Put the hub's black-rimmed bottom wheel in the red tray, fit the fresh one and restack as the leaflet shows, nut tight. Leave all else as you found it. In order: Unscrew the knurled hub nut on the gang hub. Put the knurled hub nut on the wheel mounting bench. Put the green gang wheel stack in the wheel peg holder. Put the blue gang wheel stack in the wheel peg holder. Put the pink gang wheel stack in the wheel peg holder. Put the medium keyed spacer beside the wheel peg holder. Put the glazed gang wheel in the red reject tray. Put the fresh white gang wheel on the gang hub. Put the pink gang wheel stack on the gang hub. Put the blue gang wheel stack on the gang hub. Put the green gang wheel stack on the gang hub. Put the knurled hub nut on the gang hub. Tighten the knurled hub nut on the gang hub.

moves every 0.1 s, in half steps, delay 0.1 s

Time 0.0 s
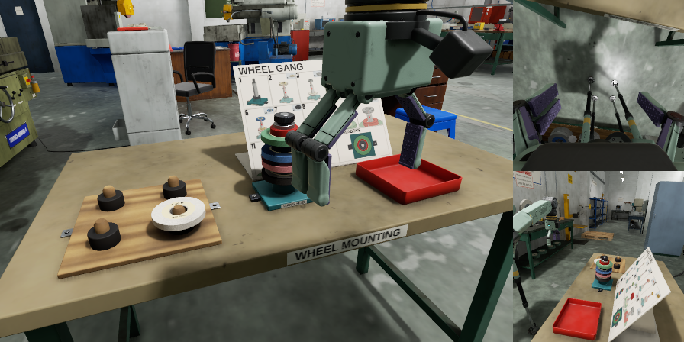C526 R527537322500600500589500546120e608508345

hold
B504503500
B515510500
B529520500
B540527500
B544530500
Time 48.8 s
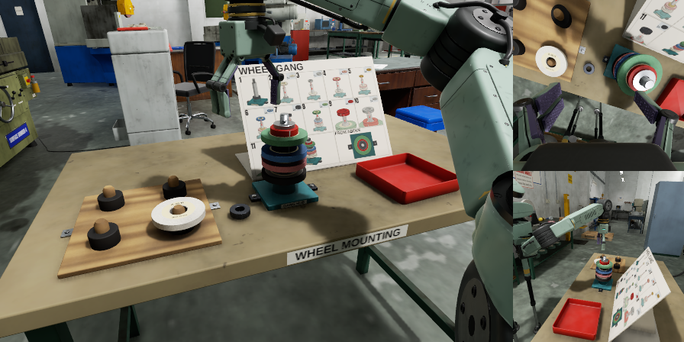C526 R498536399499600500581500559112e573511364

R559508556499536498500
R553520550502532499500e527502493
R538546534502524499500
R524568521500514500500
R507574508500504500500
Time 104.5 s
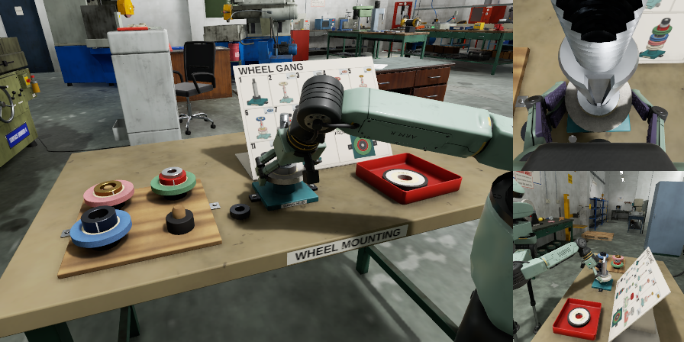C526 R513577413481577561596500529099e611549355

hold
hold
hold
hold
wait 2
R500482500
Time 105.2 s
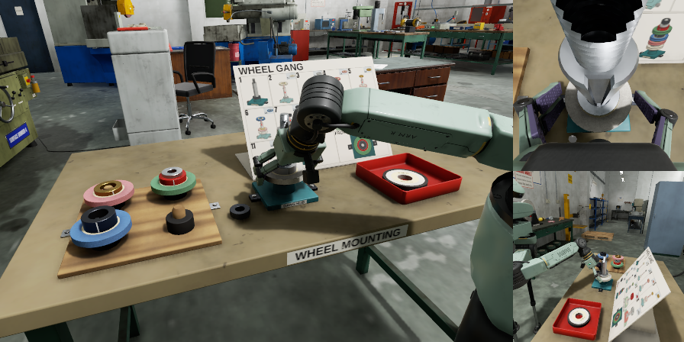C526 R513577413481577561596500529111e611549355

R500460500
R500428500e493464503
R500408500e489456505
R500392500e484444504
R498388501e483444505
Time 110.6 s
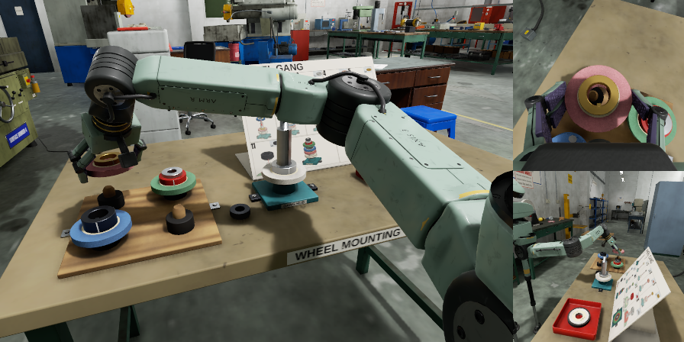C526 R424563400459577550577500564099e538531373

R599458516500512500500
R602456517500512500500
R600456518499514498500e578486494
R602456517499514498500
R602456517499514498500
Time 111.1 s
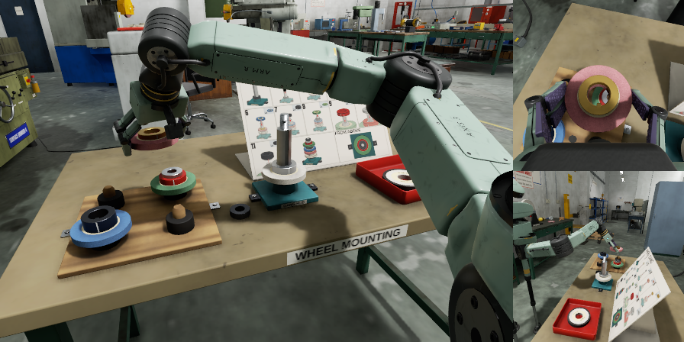C526 R448551403464576554583500556099e558526372

R601456515500514500500
R599456516500514500500
R604456516500514500500
R602460517499512498500e571498478
R606464517499514498500
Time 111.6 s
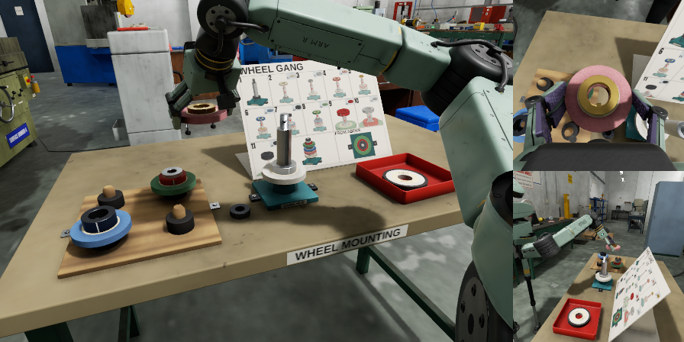C526 R474540407470576557589500545099e578522367

R609474518500514500500
R609480518500514500500
R604490516500514500500
R597496517499514498500
R576510512499510498500
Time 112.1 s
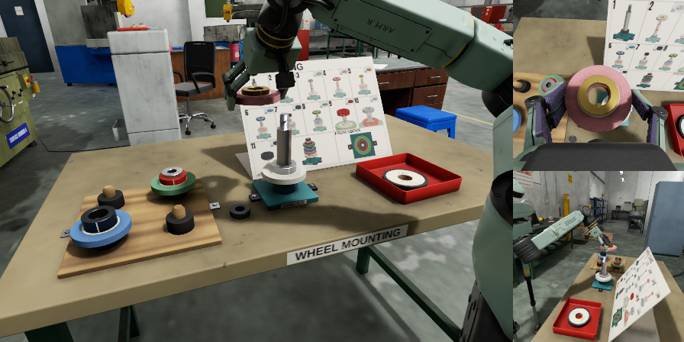C526 R501534411477576560594500535099e597523359

R553520509500508500500
R528528504
R509530501
R502520499
hold
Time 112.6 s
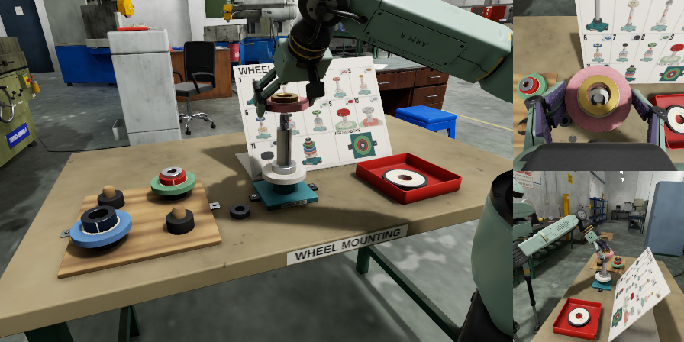C526 R513539413481577561596500530099e606528355

R500498500
hold
hold
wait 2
R501512497e501510502
R501526497e503520503
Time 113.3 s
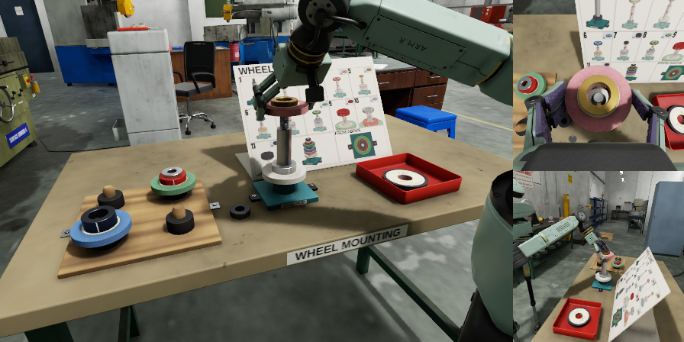C526 R513540413481577561596500530099e606528355

R502532499
R500530500
R499526498
R499526498
R501524497
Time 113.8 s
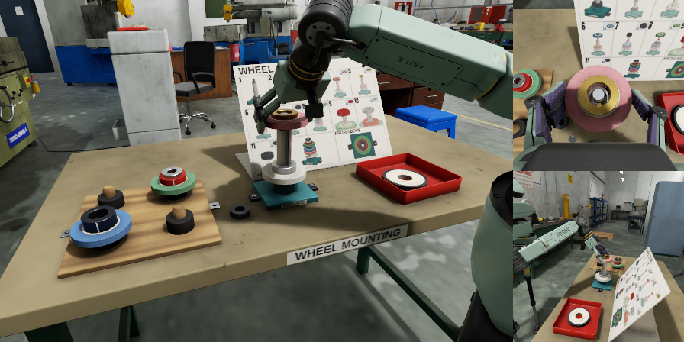C526 R513548413481577561596500530099e607533355

R502520499
R502512499
hold
hold
hold
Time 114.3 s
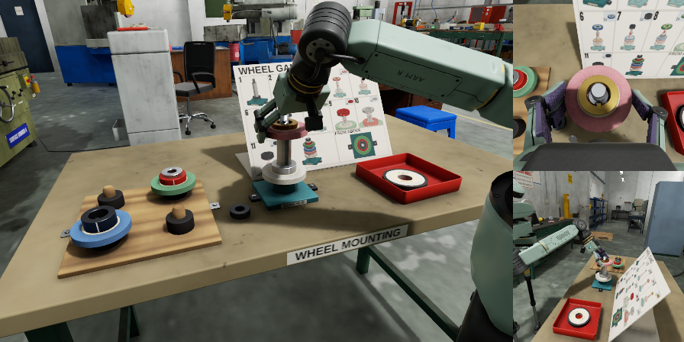C526 R513552413481577561596500530099e608535355

R499508498
R499518498
R500526500
R500528500
R500538500
R499548498
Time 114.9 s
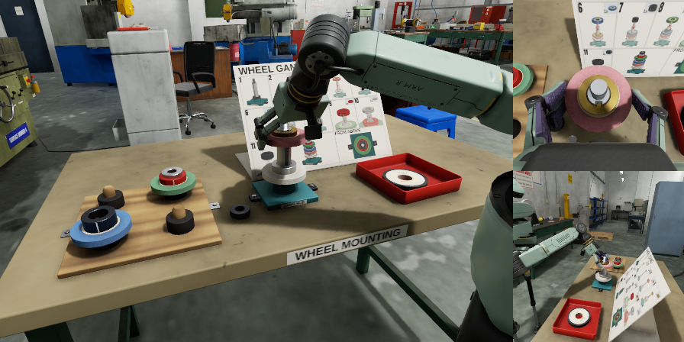C526 R513557413481577561596500530099e609537355

R502548499
R502544499e506530500
R499534498
R499526498
R500512500
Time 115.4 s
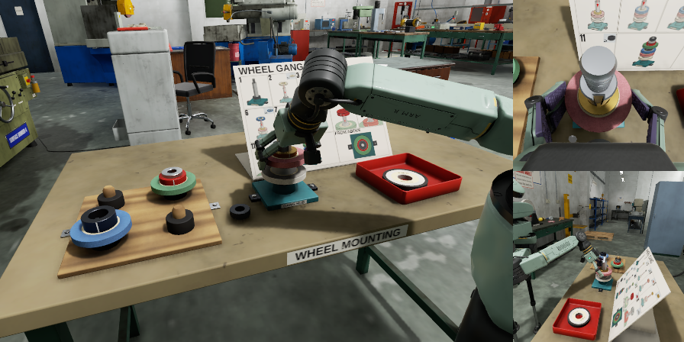C526 R513569413481577561596500530099e610544355

hold
hold
R502502499500500500513
hold
hold
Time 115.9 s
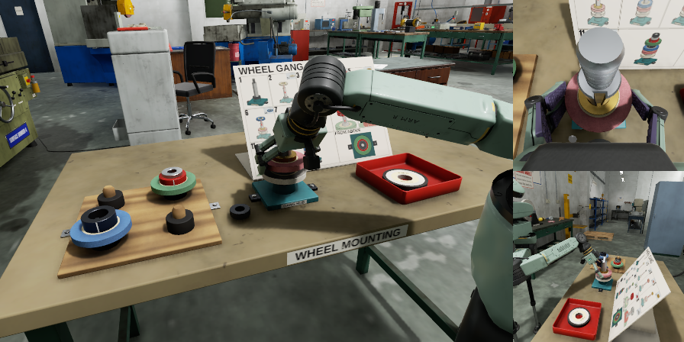C526 R513570413481576562596500530101e610545355

hold
hold
hold
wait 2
R500480500
R500458500
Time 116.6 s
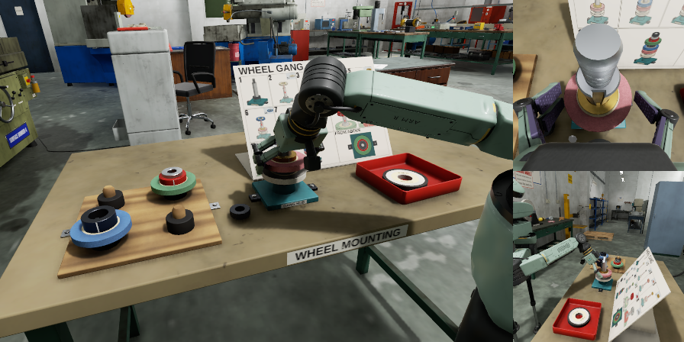C526 R513570413481577561596500530112e611545355

R500426500
R498406501
R498390501e478444505
R497386499e473446507
R490400496497500499500e470444506
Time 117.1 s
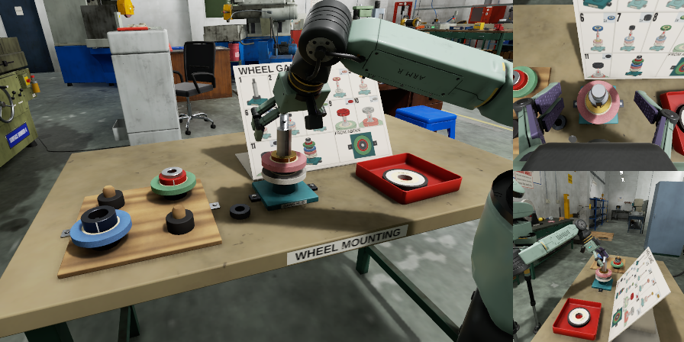C526 R513549413481577561596500530112e608535355

R478422487495500498500e463444509
R451454475490500496500e445448518
R426478461484502493500e425450528
R408502449480502493500e410458534
R402512445478500494500
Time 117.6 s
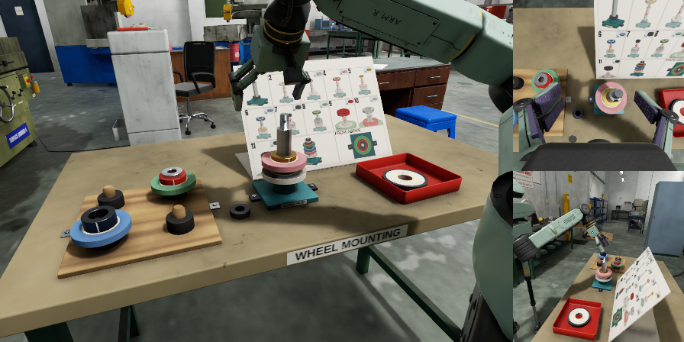C526 R502534407484582554596500529112e596521359

R399524444477500492500
R400530446477500492500
R405538448478500494500
R403542447478500494500
R405544448478500494500
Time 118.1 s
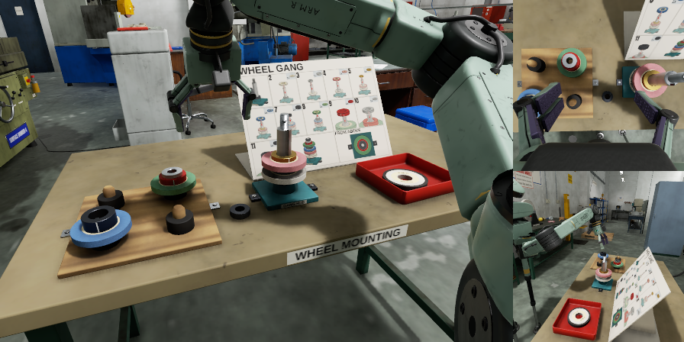C526 R477542393489592537596499529112e571515367

R403546447478498494500
R405546448479498496500
R407544447479500496500
R407544447478500494500
R405544446478500494500e391532492
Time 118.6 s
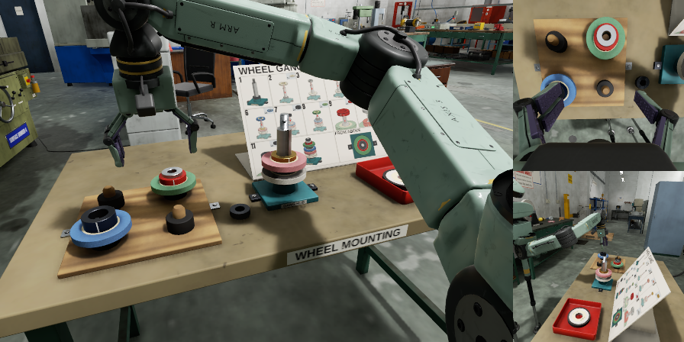C526 R452553380495598518596500529112e545517369

R408544449481500495500
R413548451481500495500
R430558461483498496500
R453568476
R478572489496500502500
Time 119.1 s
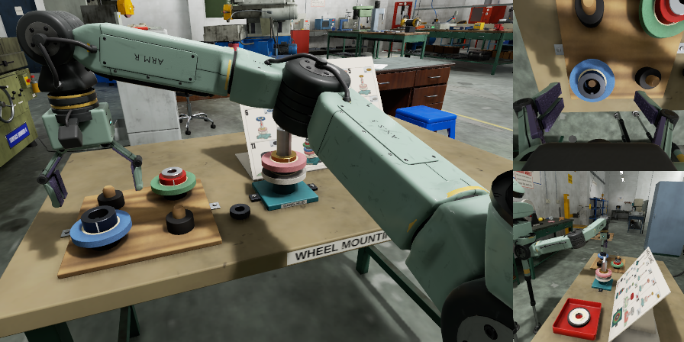C526 R431566368501600501595499530112e519525366

R495566498
R501554502
R501538502
R501520502500500500500
hold
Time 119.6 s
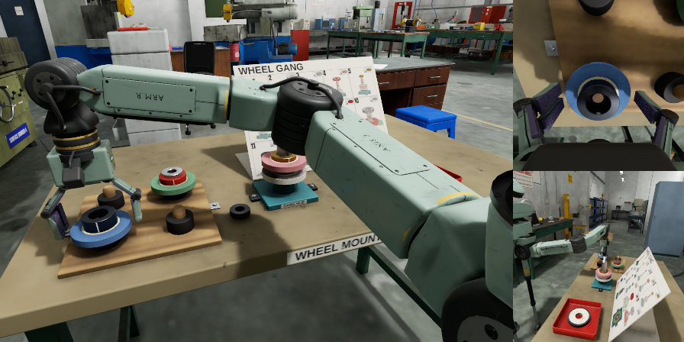C526 R429580367500600500596500529112e518533368

hold
hold
R500500500
hold
hold
R500500500500500500478
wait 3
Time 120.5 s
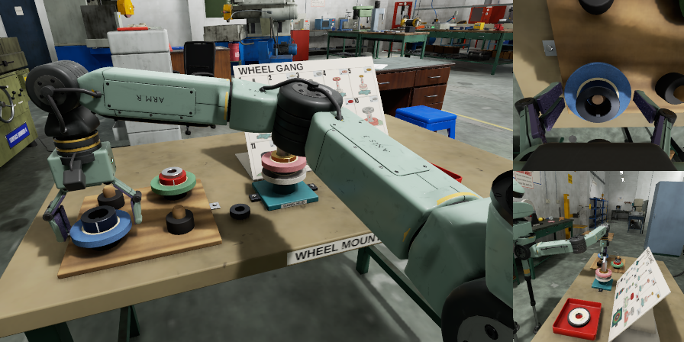C526 R429580367500600500596500529107e518534368

hold
hold
hold
hold
hold
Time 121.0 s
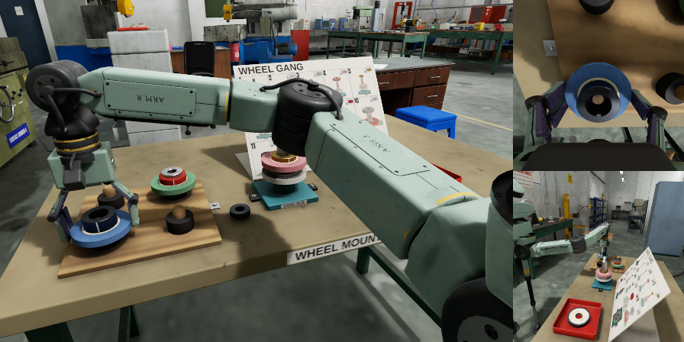C526 R429580367500600500596500529099e518534368

hold
R500484500
R500464500
R502436499
R508416503
R525416514
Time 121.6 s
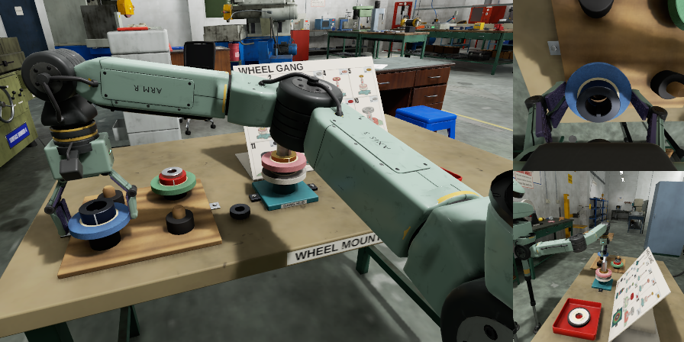C526 R429574367500600500596500529099e518531367

R545428525
R568442539
R579452546
R587458549
R589458548
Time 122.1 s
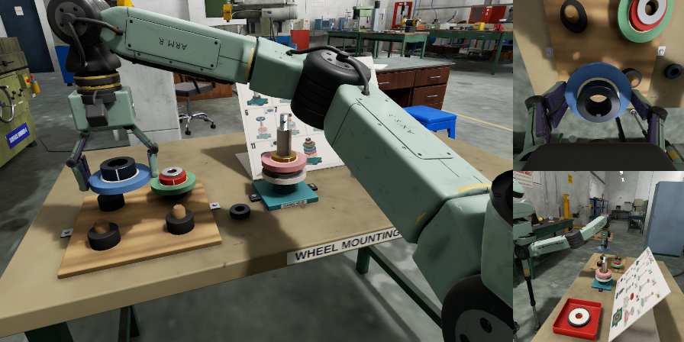C526 R442558374500600500596500530099e528523368

R589456548
R587456549
R589456548
R587458549e569474494
R586458547e568466487
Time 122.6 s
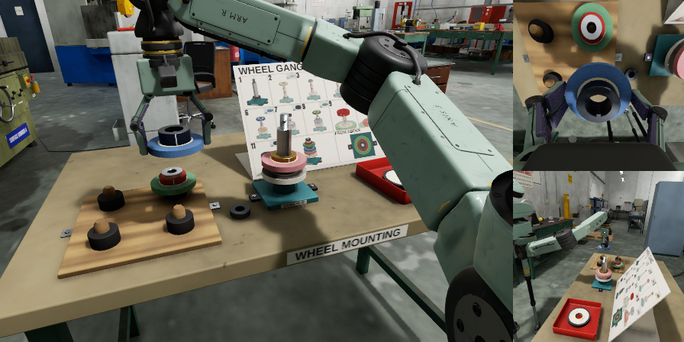C526 R465547387500600500596500530099e547519370

R589456548e566472486
R589458550e559480487
R590464552
R592472551
R594478550
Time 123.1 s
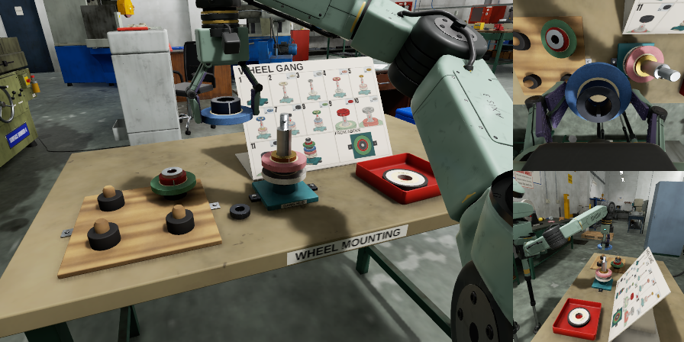C526 R487538399500600500596500530099e563513367

R591486549
R589492548
R572504540
R551512529
R526520515e523500493
